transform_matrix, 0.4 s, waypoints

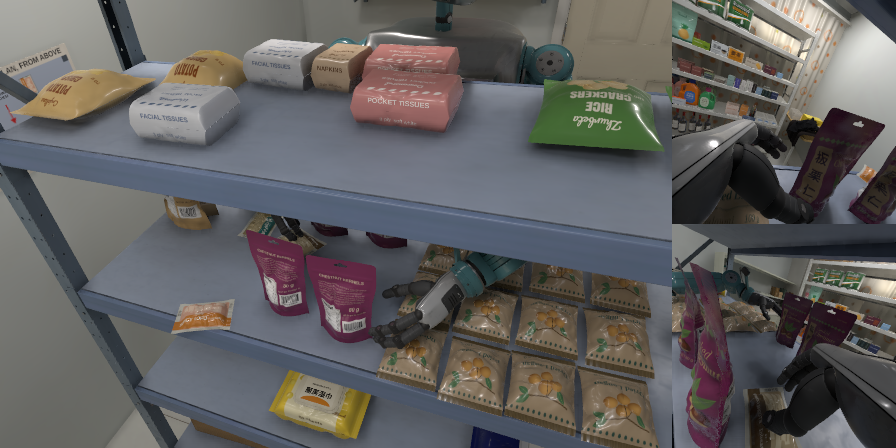R 437 -216 1179, -10 45 -89, 84 52 17, 40, tips 15 19 124, 21 74 125, 4 74 125. L 632 60 1204, 11 -88 -45, -99 -12 0, 76, tips 15 -1 124, 22 -93 125, 4 -92 125. Base. Camera 1140 242 1814, -71 -36 -61, -40 91 -8
right matrix: -0.536 0.838 -0.101 0.437 0.728 0.519 0.448 -0.216 0.428 0.167 -0.888 1.179; gripper: 0.040; thumb: 0.015 0.019 0.124; index: 0.021 0.074 0.125; middle: 0.004 0.074 0.125
left matrix: 0.056 -0.993 0.108 0.632 -0.450 -0.122 -0.885 0.060 0.891 0.001 -0.454 1.204; gripper: 0.076; thumb: 0.015 -0.001 0.124; index: 0.022 -0.093 0.125; middle: 0.004 -0.092 0.125
base: 0.000 0.000 0.000

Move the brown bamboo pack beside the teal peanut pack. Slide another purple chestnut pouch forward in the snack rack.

right matrix: -0.523 0.818 -0.240 0.438 0.736 0.575 0.356 -0.215 0.429 0.010 -0.903 1.155; thumb: 0.015 0.019 0.125
left matrix: 0.035 -0.996 0.082 0.639 -0.410 -0.089 -0.908 0.012 0.912 -0.002 -0.411 1.188; gripper: 0.063; thumb: 0.015 -0.009 0.124; index: 0.022 -0.084 0.125; middle: 0.004 -0.084 0.125
